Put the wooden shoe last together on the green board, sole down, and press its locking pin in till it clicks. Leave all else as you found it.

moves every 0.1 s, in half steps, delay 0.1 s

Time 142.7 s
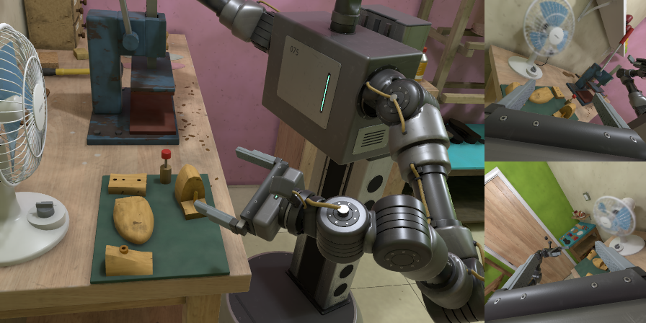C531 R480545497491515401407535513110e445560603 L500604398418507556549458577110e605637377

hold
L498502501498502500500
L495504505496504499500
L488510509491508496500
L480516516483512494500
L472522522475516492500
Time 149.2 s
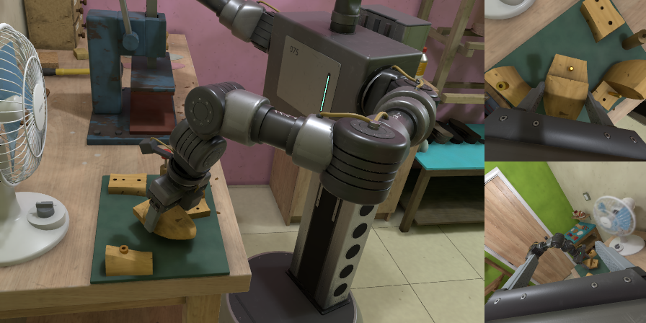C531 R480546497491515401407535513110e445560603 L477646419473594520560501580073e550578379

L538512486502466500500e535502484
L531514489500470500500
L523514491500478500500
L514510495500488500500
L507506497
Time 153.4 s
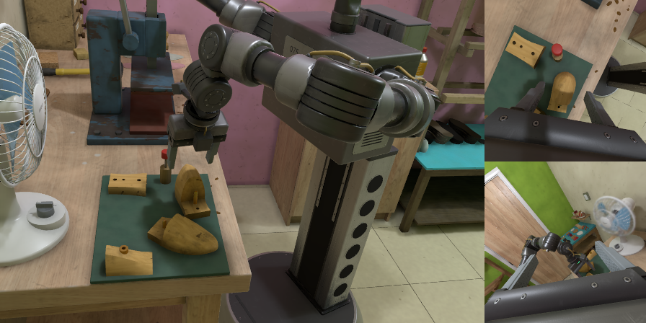C531 R480546497491515401407535513110e445560603 L485633451488595528592500540076e539562390

hold
hold
L500510500
L500522500
L502542499
L502558499500498500500
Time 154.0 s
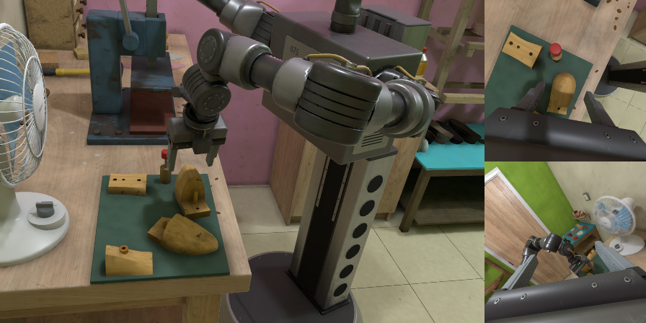C531 R480546497491515401407535513110e445560603 L485635451488595528592500539076e539565390

L500568498
L500566500
L500550500
L500532500
L500516500
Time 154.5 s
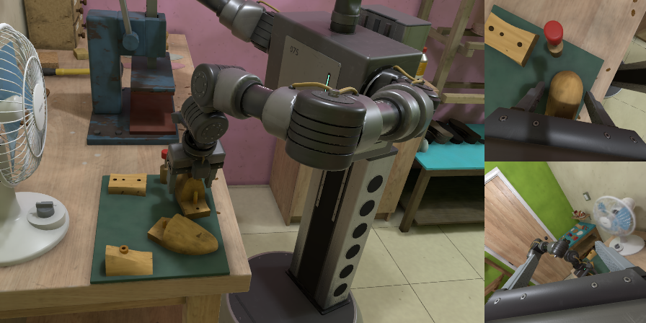C531 R480546497491515401407535513110e445560603 L485649451488595528592500540076e537573388

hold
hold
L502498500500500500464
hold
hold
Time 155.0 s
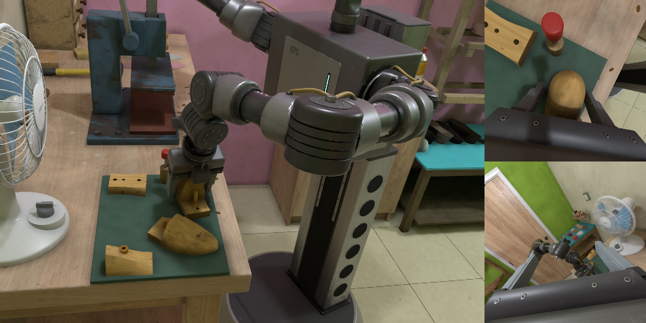C531 R480546497491515401407535513110e445560603 L485651451488595528592500540060e536575388

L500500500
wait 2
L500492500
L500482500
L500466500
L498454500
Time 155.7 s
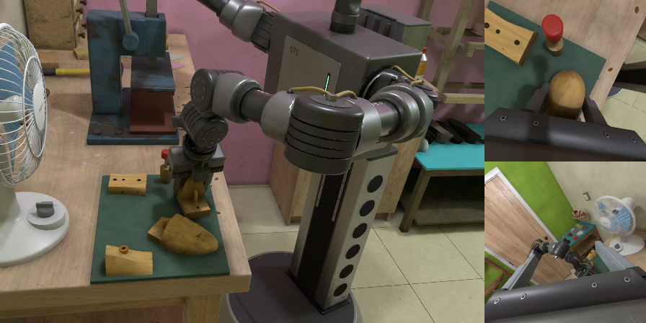C531 R479546497491515401407535513110e445560603 L485650451488595528592500540058e537574388

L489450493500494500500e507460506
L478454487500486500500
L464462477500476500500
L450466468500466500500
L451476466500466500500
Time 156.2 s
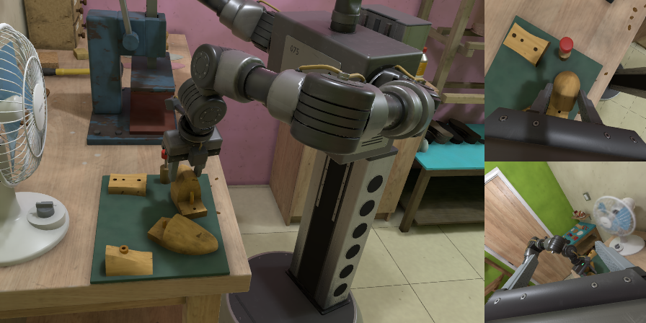C531 R480546497491515401407534513110e445560603 L480638447484595527586500551040e538565390

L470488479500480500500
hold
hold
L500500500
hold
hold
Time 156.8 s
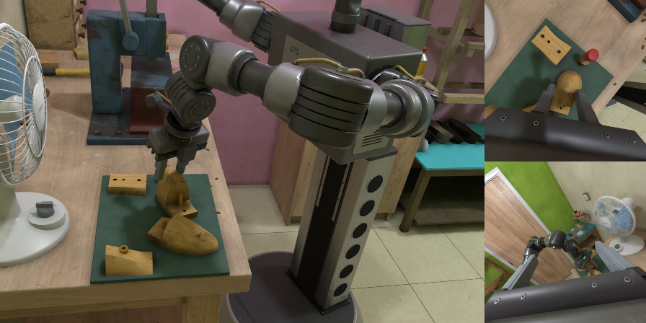C531 R480546497491515401407535513110e445560603 L474636444482595525579499561040e537565391

L501500502500502500536
L503502505500506500500
L506504510500508500500
L506504510500508500500
L505508512500510502500
L506516510500510502500
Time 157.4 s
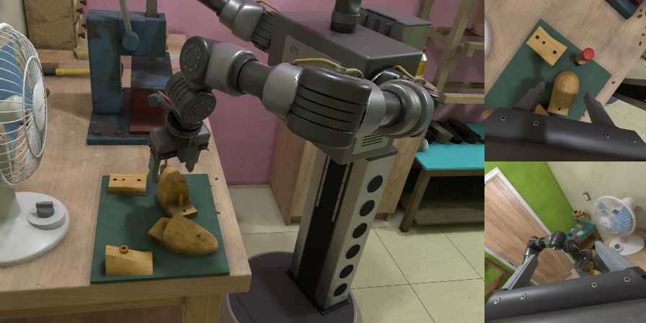C531 R480546497491515401407535513110e445560603 L475637446483595526583500556076e537565391

L504530507
L501544502
L500554500
L500554500
L500544500
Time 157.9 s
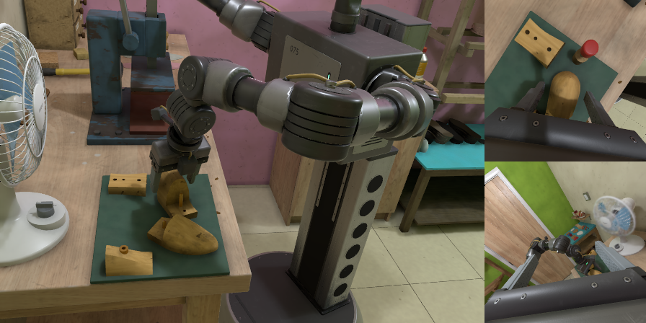C531 R480546497491515401407535513110e445560603 L476646447483595526584500554076e535570390

L500528500
L500514500
hold
hold
L500498500500500500464
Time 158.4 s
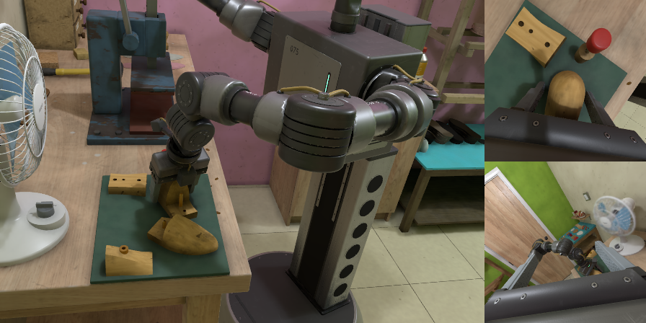C531 R480546497491515401407535513110e445560603 L476652447483595526584500554076e534575390

hold
hold
L502500500
hold
hold
hold
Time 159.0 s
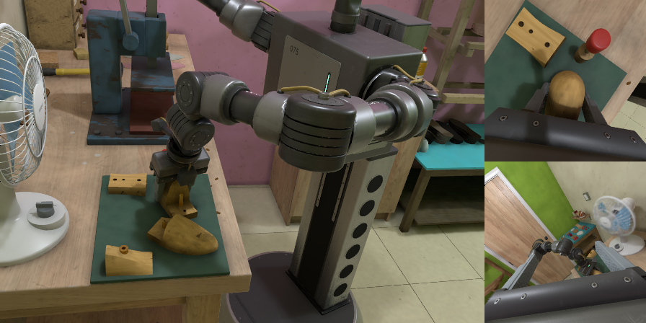C531 R480546497491515401407535513110e445560603 L476651447483595526584500554058e534575390

hold
L500492500
L498484501
L493468504500498500500
L486458505500494500500
L471452499500486500500
L459456492500478500500
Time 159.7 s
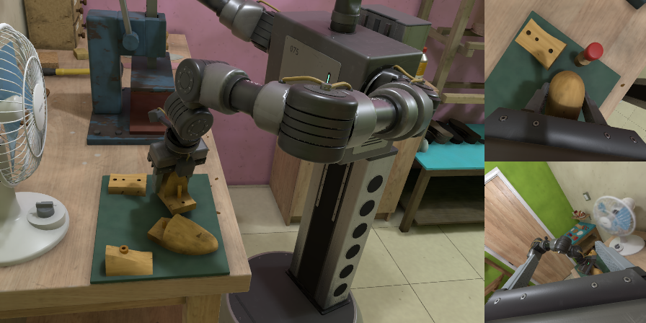C531 R480546497491515401407535513110e445560603 L474645447482595526583500556058e534571391

L447468481500470500500
L443484472500464500500
L443500464500460500500
L446510459498458501500
L449518455498460501500
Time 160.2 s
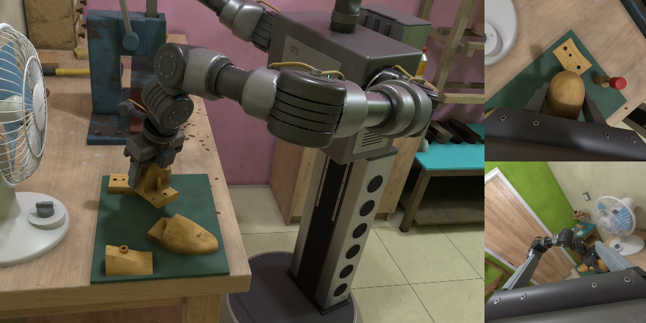C531 R480546497491515401407535513110e445560603 L459641440476595519561500579058e529569397

L453524454500462502500
L463528454500466502500
L475528457500472502500
L489522467500484500500
L499514479500492500500
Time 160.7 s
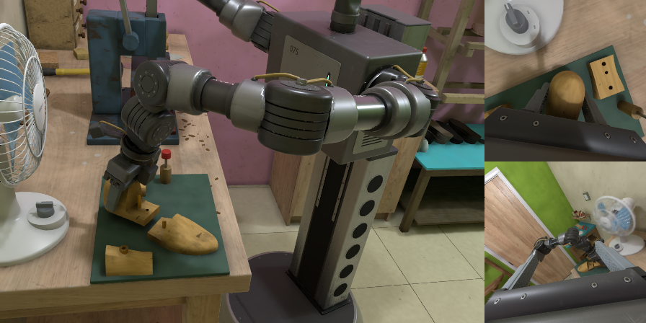C531 R479546497491515401407535513110e445559603 L451647430471595512539500592058e527573398

L502506490
hold
L502498500
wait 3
L502502500
L504506499
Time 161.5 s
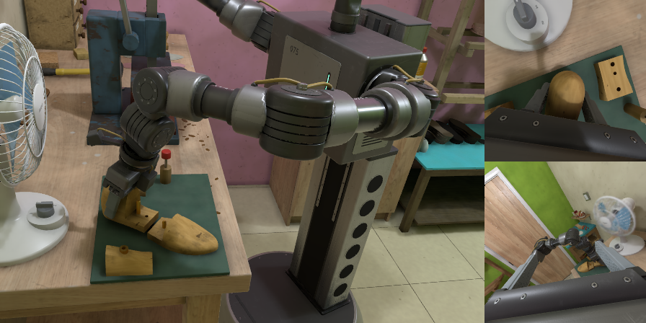C531 R480546497491515401407535513110e445560603 L451648428471595512537500593058e527575397

L507512497
L507512497
L507510497
L504506499
hold
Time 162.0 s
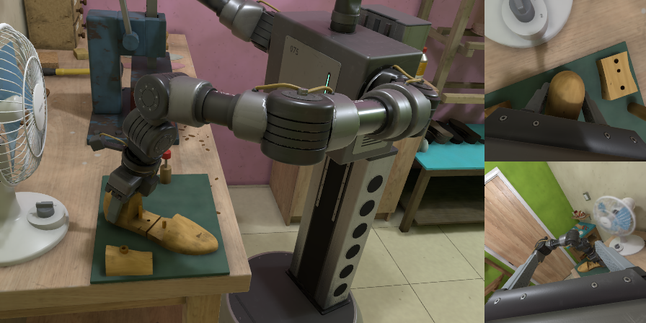C531 R480546497491515401407535513110e445560603 L453651428471595512537500593058e528576396

hold
L500500500500500502514
hold
hold
hold
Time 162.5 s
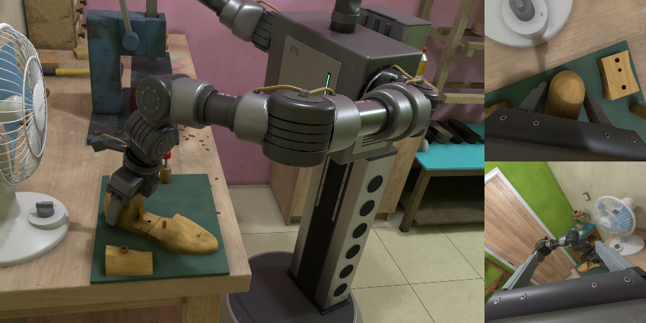C531 R480546497491515401407535513110e445560603 L453651428470595511537501593072e528577395

hold
L502492500
L502480500
L500458500500498500500
L497438503
L495424513500492500500e500444518
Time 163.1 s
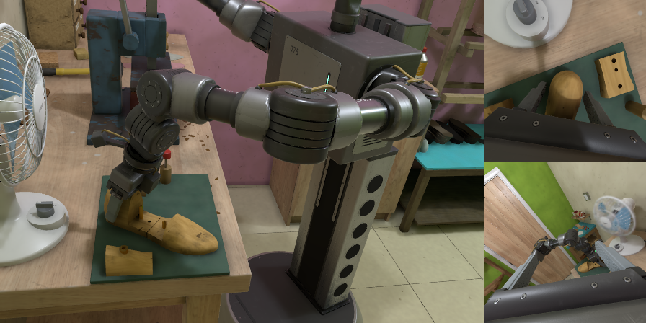C531 R480546497491515401407535513110e445560603 L453647428470595511537501593072e529574395

L494420527500486500500
L490432543500476500500e486440540
L485454554502468500497e476454548
L481484561501464502500
L480508567500462502500e462488557
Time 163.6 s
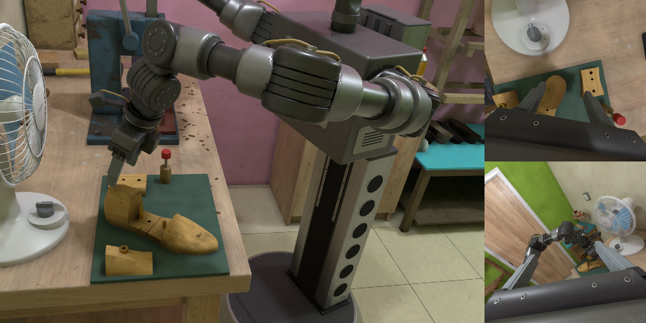C531 R480545497491515401407534513110e445560603 L451631436469595507522500598072e527561403

L480532567500462502500e456496564
L481544563500464502500e457510560
L488552551501470502500e462524547
L491552537502478500500e469532534
L496542518500488500500
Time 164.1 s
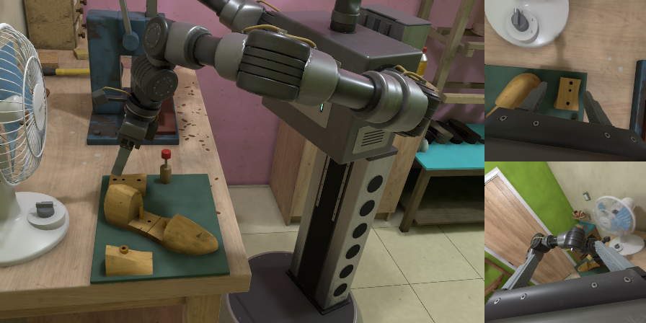C531 R480546497491515401407535513110e445559603 L446638451466594497491500600069e517562416

L498530508
L500514502
hold
hold
hold
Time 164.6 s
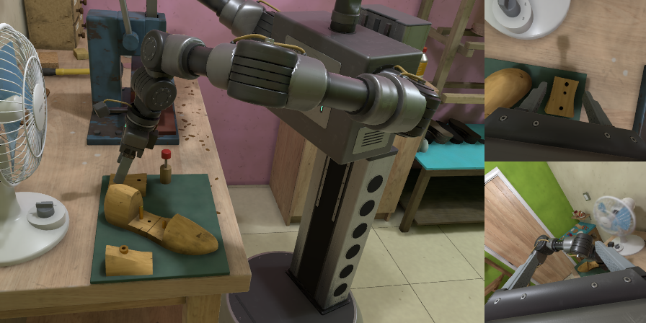C531 R480546497491515401407535513110e445560603 L446645454467594495486500599069e514566419

L502508499
L502518499
L502532500
L500538500
L500536500
L502526500
